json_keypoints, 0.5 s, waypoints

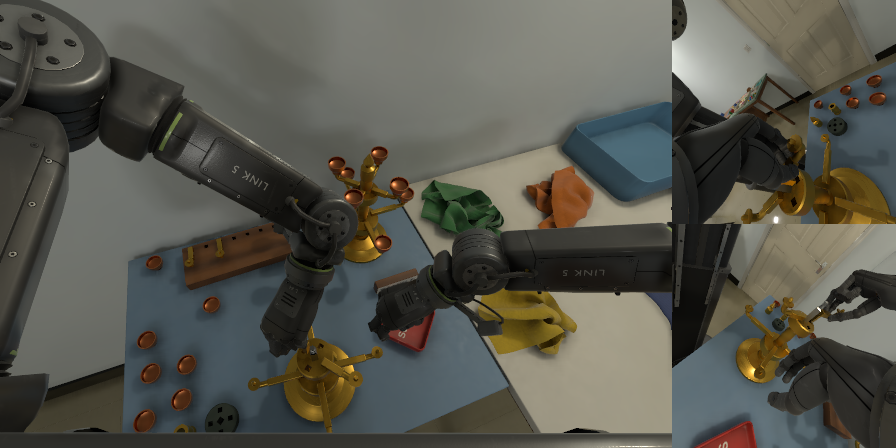R 294 -101 182, 0 0 -100, -26 97 0, 20, tips 13 23 105, 20 56 105, 5 56 106, -8 34 55, -18 33 50. L 264 69 245, -15 -4 -99, 83 -56 -10, 7, tips 13 -27 104, 20 -48 106, 5 -47 105, -9 -36 47, -18 -35 43. Base. Head 0 54. Camera 127 -1 730, 58 0 -81, 0 -100 0
{"right": {"points": [293.4, -100.9, 302.1, 299.2, -120.2, 182.1, 288.6, -81.4, 182.1], "thumb": [12.8, 23.2, 104.7], "index": [20.0, 55.9, 105.4], "middle": [4.8, 56.0, 105.5], "ring": [-8.1, 34.0, 55.0], "little": [-18.1, 32.8, 49.8]}, "left": {"points": [282.0, 74.5, 363.8, 274.7, 61.9, 243.9, 252.3, 77.1, 246.7], "thumb": [13.2, -27.4, 104.3], "index": [20.2, -47.7, 105.5], "middle": [4.9, -46.8, 104.9], "ring": [-8.7, -35.8, 46.6], "little": [-18.2, -35.5, 42.6]}, "base": [0.0, 0.0, 0.000], "head": [0.001, 0.950]}

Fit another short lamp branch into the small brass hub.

{"right": {"points": [293.5, -100.9, 302.0, 299.4, -120.4, 182.0, 288.7, -81.1, 182.0], "thumb": [13.0, 23.3, 104.7], "index": [20.0, 56.0, 105.4], "middle": [4.8, 56.1, 105.5], "ring": [-8.1, 33.9, 54.8], "little": [-17.9, 32.9, 49.8]}, "left": {"points": [279.2, 80.3, 361.2, 272.4, 67.1, 241.7, 256.5, 79.1, 243.0], "thumb": [14.2, -39.2, 100.4], "index": [19.0, -40.9, 103.5], "middle": [4.9, -42.3, 103.1], "ring": [-8.8, -36.1, 46.3], "little": [-17.9, -35.5, 42.6]}, "head": [0.003, 0.949]}
